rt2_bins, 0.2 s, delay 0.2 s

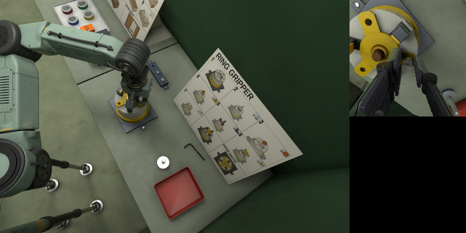R 608 99 131, 0 0 -100, 80 -60 0, 19. Base. Camera 537 -190 760, 24 27 -93, 90 -42 11

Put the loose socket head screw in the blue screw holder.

0 128 128 128 128 128 41 215 128 128 128
